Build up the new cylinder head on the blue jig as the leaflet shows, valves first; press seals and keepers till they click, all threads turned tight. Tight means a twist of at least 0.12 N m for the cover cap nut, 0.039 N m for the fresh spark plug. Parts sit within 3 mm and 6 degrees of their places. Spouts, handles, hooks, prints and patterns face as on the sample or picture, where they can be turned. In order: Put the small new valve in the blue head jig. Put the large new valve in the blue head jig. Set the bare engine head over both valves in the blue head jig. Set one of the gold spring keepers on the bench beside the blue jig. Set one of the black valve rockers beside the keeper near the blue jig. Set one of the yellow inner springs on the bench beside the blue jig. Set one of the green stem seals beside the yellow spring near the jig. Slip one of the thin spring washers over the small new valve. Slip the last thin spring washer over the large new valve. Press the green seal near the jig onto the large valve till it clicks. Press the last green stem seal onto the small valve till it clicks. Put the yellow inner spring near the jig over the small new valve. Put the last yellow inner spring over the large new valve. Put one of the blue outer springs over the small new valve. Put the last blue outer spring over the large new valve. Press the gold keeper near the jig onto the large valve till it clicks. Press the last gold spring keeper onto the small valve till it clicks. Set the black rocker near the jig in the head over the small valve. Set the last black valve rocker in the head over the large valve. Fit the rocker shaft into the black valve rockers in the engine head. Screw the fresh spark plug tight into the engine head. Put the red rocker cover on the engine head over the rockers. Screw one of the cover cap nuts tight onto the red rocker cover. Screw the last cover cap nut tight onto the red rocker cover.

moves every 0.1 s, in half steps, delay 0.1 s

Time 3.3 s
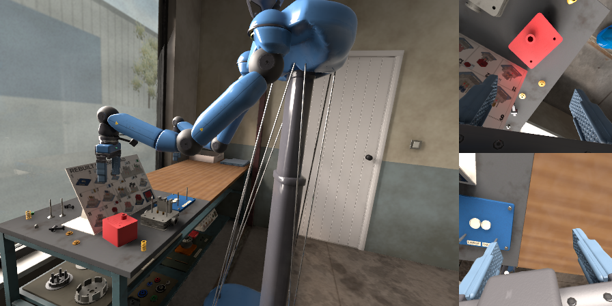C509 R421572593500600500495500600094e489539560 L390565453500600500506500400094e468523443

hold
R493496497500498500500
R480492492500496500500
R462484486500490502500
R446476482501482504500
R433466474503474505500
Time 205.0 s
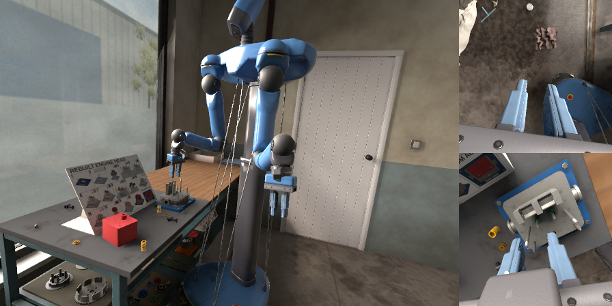C509 R429587542491599505558500582032e485542598 L548575418502598482416511553024e542545503

R472534406512500517500
R477556420512500517500
R483574443509500515500
R487584467507500513500
R491578485507500511500
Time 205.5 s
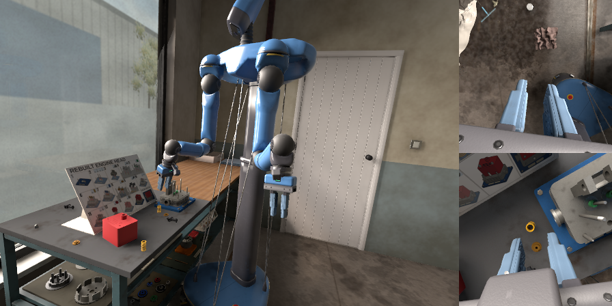C509 R421599518477596517559500581032e470545580 L548575418502598482416511553024e542545503

R495564494505500510500
R498546498503500506500
R500530500
R500514500
R500504502500500500500
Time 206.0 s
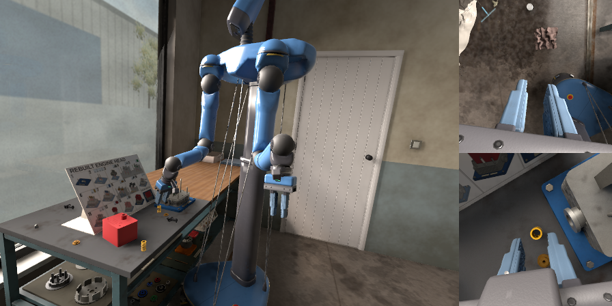C509 R420614516470593522559500581032e468545576 L548575418502598482416511553024e542545503

hold
hold
R498514502
R498530502
R498534502
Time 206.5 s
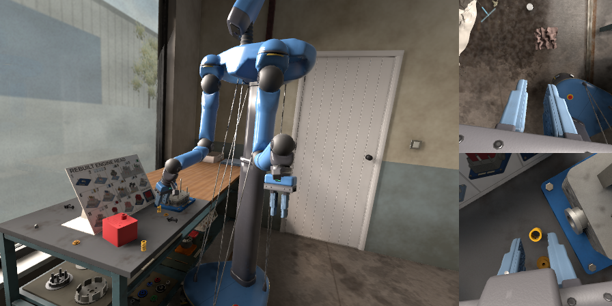C509 R420617517470593522559500581032e468545576 L548575418502598482416511553024e542545503

R500530500
R500524500
R500516500
R500508502
hold
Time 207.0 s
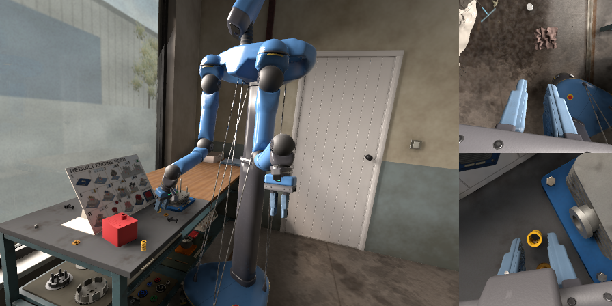C509 R420624517470593522559500581032e467545574 L548575418502598482416511553024e542545503

hold
R500500500500500500468
hold
hold
hold
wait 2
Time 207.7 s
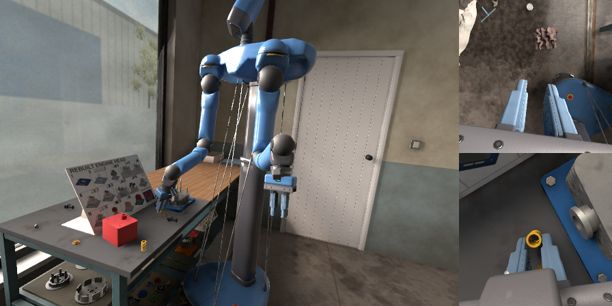C509 R420624517470593522559500581017e467545574 L548575418502598482416511553024e542545503

hold
hold
R500486500
R502470500
R502450502
R502432504
